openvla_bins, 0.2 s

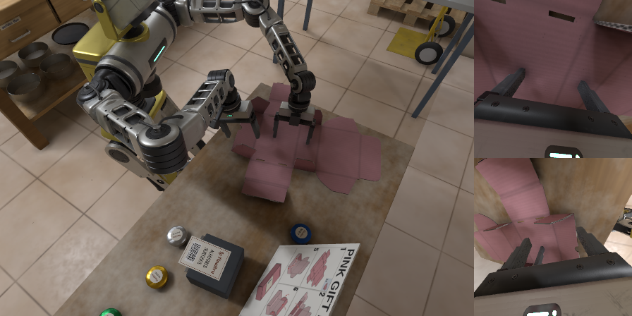R 17 -77 953, 29 60 74, -92 -5 40, 90. L 190 -73 1050, -5 75 66, 96 22 -18, 105. Base. Camera 846, -2 -57 -82

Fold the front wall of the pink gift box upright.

120 118 155 127 129 127 209 128 128 128 128 128 128 245 128 128 128
